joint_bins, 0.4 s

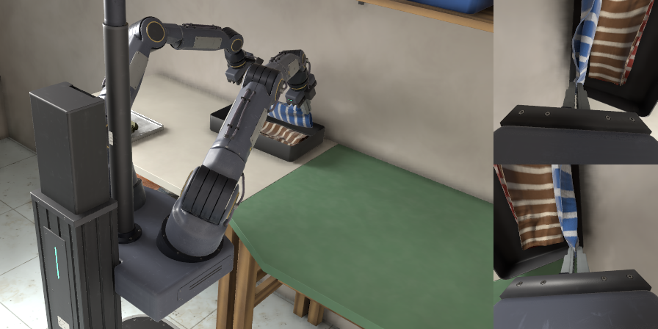R joints -26 67 -14 37 -19 55 -67, 747 -3 133, 52 0 -86, 86 4 52, 5. L joints 4 49 12 55 -37 49 -73, 734 239 140, 51 1 -86, -86 -4 -51, 3. Torso joints 418. Base. Camera -805 -975 919, 69 54 -49, 64 -77 7

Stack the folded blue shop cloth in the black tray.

127 124 128 139 128 124 129 16 129 124 128 136 129 127 129 0 128 128 128 128
